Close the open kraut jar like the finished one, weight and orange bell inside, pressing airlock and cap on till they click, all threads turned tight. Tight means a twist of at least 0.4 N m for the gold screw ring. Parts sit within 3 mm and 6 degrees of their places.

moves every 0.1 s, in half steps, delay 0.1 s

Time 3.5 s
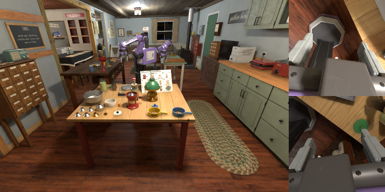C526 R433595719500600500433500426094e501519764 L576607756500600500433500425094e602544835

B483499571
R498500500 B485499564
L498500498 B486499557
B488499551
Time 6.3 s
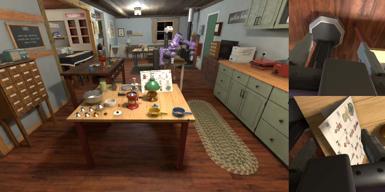C526 R593595685499600500486500401094e623518760 L690608795499600500487500401094e666545875

hold
hold
hold
hold
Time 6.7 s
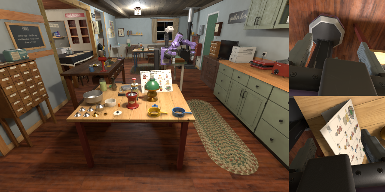C526 R594595685500600500487500401094e625518760 L691607796500600500488500401094e667545876

hold
L502500500
hold
hold
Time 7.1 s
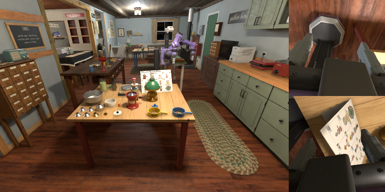C526 R595595685500600500487500401094e625518760 L691607796499600500488500401094e667545876

hold
hold
B500500500
B501500499
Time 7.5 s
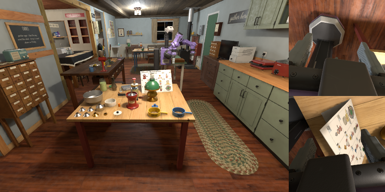C526 R594595685500600500487500401094e625518760 L691607795500600500488500401094e667545875

B504500497
B509500494
B515500489
B520500484
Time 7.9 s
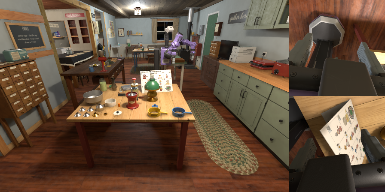C526 R595595684500600500487500401094e627518760 L692607795500600500487500401094e669545875

B524499480
B529499477
R498500498 B533499475
L500500498 B538499473
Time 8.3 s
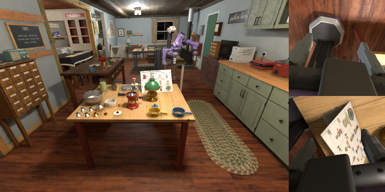C526 R598595683500600500482500402094e633518756 L700607789500600500483500401094e680545870

B542498469
R502500500 B547498466
B550498464
B554498463
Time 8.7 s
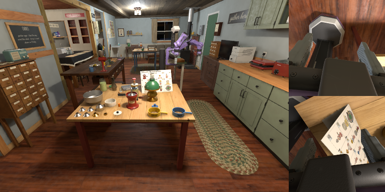C526 R602595679500600500474500403094e643518750 L713607777500600500475500403094e700545859

B558497459
B561497457
B564497457
B567497456
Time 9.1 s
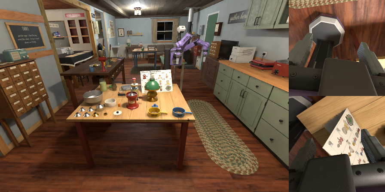C526 R608594674500600500464500407094e656518739 L729607758500600500464500407094e725545841

B570496453
R500500500 B572496451
B575496452
B577496451
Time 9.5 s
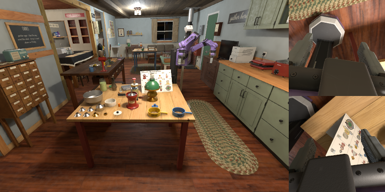C526 R614595667500600500453500412094e671518725 L743607737500600500454500411094e753545816

B578496449
B579496447
B580496447
B581495446
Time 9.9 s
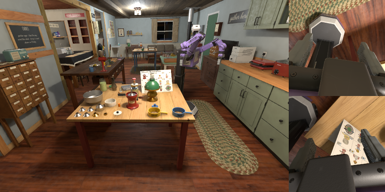C526 R619596654501600501439501421094e688518709 L758607702501600501440501420094e781545787

B582495445
B581495447
B580496448
B580496449
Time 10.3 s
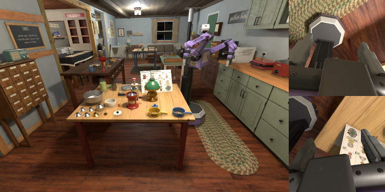C526 R626593648500600499427499431094e701519688 L771606673499600499428499431094e806544750

B580496448
B579495446
B578496447
B576496449
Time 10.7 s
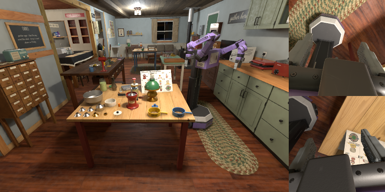C526 R629595631500600501418501443094e707519661 L777608635500600501418501442094e820546708

B573496452
B570496452
B568496455
B566497458
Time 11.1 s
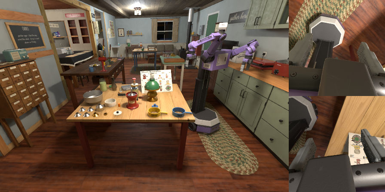C526 R631593625500600499411500455094e711518640 L777606607500600500411500455094e830545669

B563497460
B559497463
B556497464
B552498468
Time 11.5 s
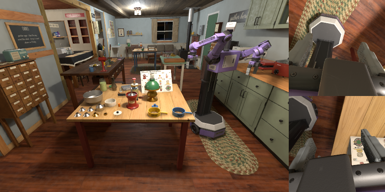C526 R630595614500600501406500467094e711518620 L773607577500600501406500466094e834545635

B549498471
B545499474
B541499476
R500502502 B536499480
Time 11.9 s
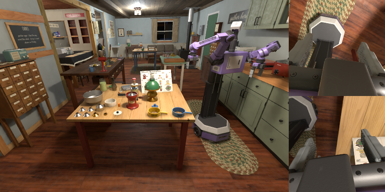C526 R629594607500600500403500476094e711518605 L768607556500600501403500475094e834545608

B531499481
L499500504 B527500486
B522500489
B518500491
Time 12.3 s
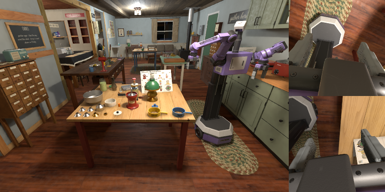C526 R628595602500600500402500482094e709518595 L763607544500600501402500481094e832545590

B513500492
B508500495
B503500496
B503500495
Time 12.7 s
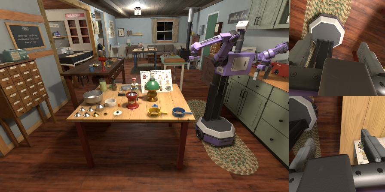C526 R629594598500600500401500484094e709518590 L763607537500600501401500483094e832545583

B508500492
B516500488
B522500485
B529500483
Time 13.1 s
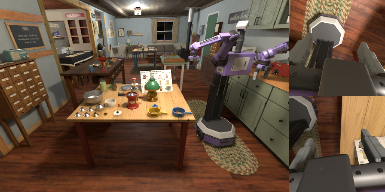C526 R628594599500600500401500485094e709518589 L761606537500600500401500485094e831545579

B534499480
L500502500 B540499476
B546499473
B551499470
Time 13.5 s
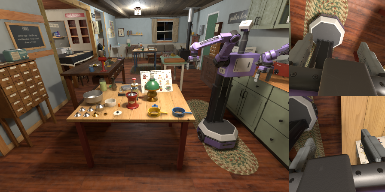C526 R626594594500600500400500492094e706518579 L755607522500600500400500492094e828545562

B556499465
B560498461
B565498458
R498502500 B568497455
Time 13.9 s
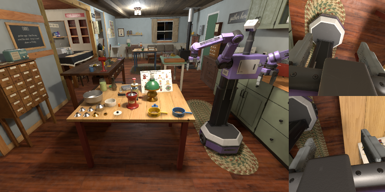C526 R624594585500600500400500502094e702518563 L745607502500600500400500501094e822545534

B571497454
B573497452
B576497451
R500504500 L498502500 B577497449
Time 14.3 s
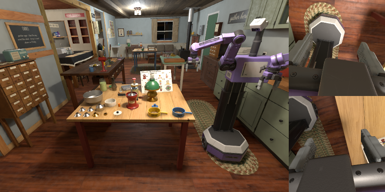C526 R619594576500600500401500515094e693518543 L728607477500600500401500514094e808545499

B578496447
B579496447
B579496447
R511496506 B579496449
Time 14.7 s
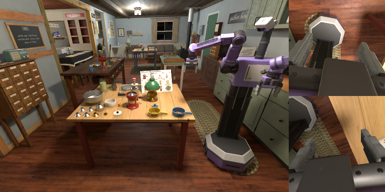C526 R611595565500600500404500529094e682518523 L704607451501600501404500528094e789545462

B577496449
B576496451
L512496512 B573496453
B571496454
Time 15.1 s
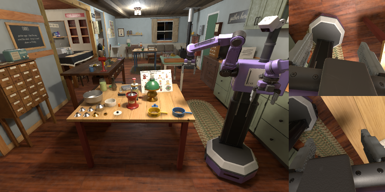C526 R606594556499600500410499543094e668518505 L681607430499600501409499542094e766543428

B568497457
B566497459
B562497461
B557498464
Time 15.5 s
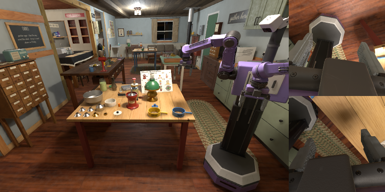C526 R594596551501600500415501553094e650518492 L655608417501600500415501552094e738543403

B551498469
R499504504 B547498472
B542498474
B536499480
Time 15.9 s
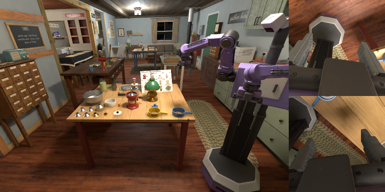C526 R590594546500600500421500561094e638518482 L636607406500600501421500561094e715543385

B529499485
R508496501 L512498500 B523499488
R504496497 B517499491
B510499494
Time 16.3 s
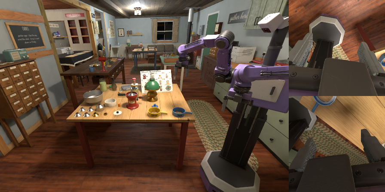C526 R585595544500600500425500567094e629518476 L622607402500600500425500566094e701544376

B505499498
hold
hold
hold
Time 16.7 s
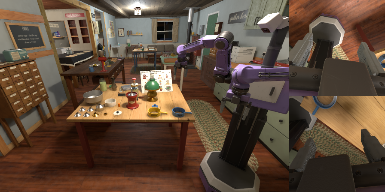C526 R581595541501600501426500567094e627518474 L618608399501600501425500567094e698545373

hold
hold
hold
hold
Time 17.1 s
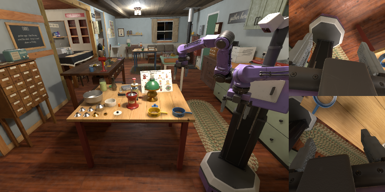C526 R583595542500600500426500567094e627518474 L619607400500600500426500567094e698545373

hold
hold
hold
hold
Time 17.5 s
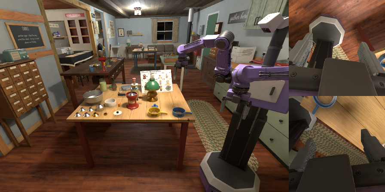C526 R583595542500600500426500567094e627518474 L619607400500600500426500567094e698545373

R489520494500510500500 B500500500
R478542490500520500500
R462572483500532500500
R449592479500540500500e438532495
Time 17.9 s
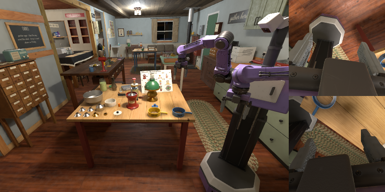C526 R582597542500600500428500570094e626519474 L619607400500600500426500567094e698545373

R443606476500546500500e430538497
R441612476500548500500e424544498
R439612479500550502500e425546503
R440614481500550502500e426550507
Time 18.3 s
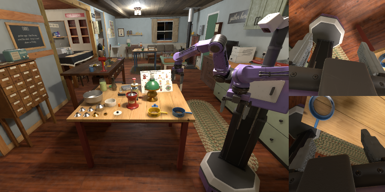C526 R575609539501600500443500582094e616524474 L619607400500600500426500567094e698545373

R438614485500552502500e425554514
R437614491500552502500e424558520
R436612506500552502500e422564531
R435608522500550502500e422568543
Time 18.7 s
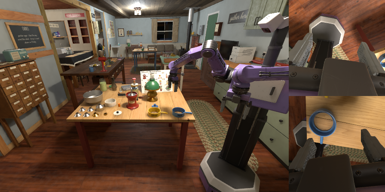C526 R564628536501600500470500595094e604532475 L619607400500600500426500567094e698545373

R432600541500550502500e423574555
R431592557500550502500e427576566
R427586566500550502500e432580571
R425584569500550502500e439584576
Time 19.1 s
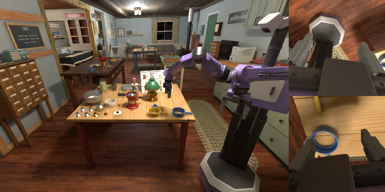C526 R554644540501600500496500600094e593543482 L619607400500600500426500567094e698545373

R426588564500550502500e447588575
R431590557500550502500e454592571
R445588547500546502500
R459578534500538502500
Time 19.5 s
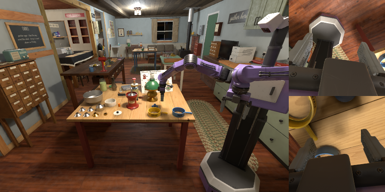C526 R543658550501600500522500598094e583556493 L619607400500600500426500567094e698544373

R477554518500526502500
hold
R496510503
hold
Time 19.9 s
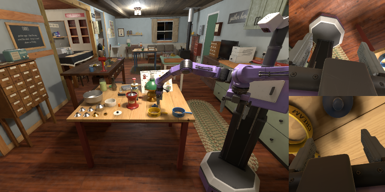C526 R538668554501600499538500592094e580565499 L618607400500600500426500567094e698544373

hold
hold
R480506512
R462512525500500500493
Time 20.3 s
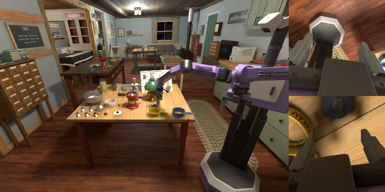C526 R538668554500600499539500592094e580565500 L619607400500600500426500567094e698544373

R442526539
R435540546500500500471
R446552540
R463558529502500502481
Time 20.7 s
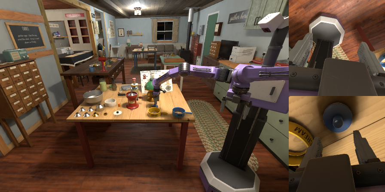C526 R530672559501600499539500592065e579572506 L619607400500600500426500567094e698544373

R482558515
R493552505
R498536502
hold
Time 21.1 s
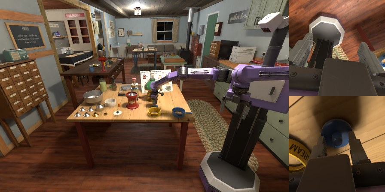C526 R527681562501600500539500592046e580582513 L619607400500600500426500567094e698544373

hold
hold
hold
R502500498500500500471
hold
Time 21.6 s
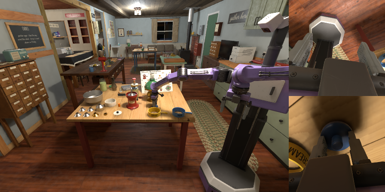C526 R526683562500600500539500592046e580584514 L619607400500600500426500567094e698544373

hold
R500500500
R500496500
R500478498500500500495e496488489
R501450496e496466478
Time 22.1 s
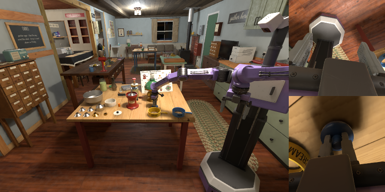C526 R527683562500600500539500592021e580584514 L619607400500600500426500567094e698544373

R505416483e497432460
R511388472e500408445
R519374458e506396432
R525368449e515392424
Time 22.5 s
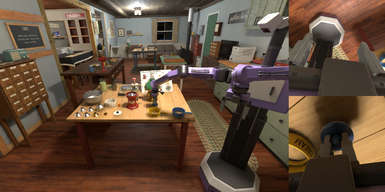C526 R527673560500600500539500592021e579576509 L618607400500600500426500567094e698545374

R528370440e522396419
R531372433e532398417
R532374429e538404418
R535378426e546410418
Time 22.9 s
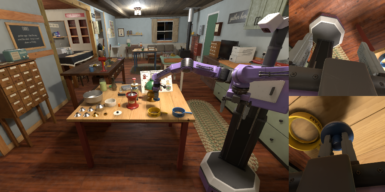C526 R531654552500600500539500592021e582560497 L619607400500600500426500567094e698545374

R540386419e552418417
R543400413
R542430407
R542462409
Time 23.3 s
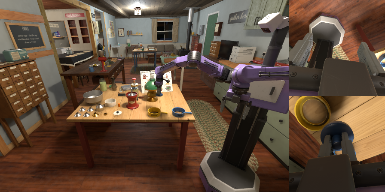C526 R536637540499600500539500592021e589547485 L619607400500600500426500567094e698545373

R535500423
R526524440
R516528465
hold
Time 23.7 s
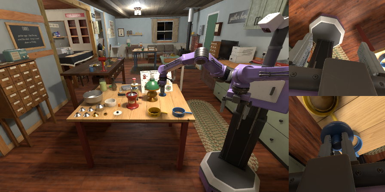C526 R542633528500600500539500592021e596542475 L619607400500600500426500567094e698545374

R503510493
R502502498
hold
hold
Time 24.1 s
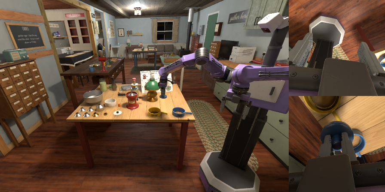C526 R543636526500600500539500592021e596542474 L619607400500600500426500567094e698545373

hold
B503500498
B509500495
B517500492
B524500489
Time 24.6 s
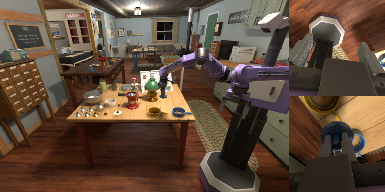C526 R543636526500600500539500592021e595542474 L618607400500600500426500567094e696545373

B530500486
B536500483
B543499480
L500500500 B549499475
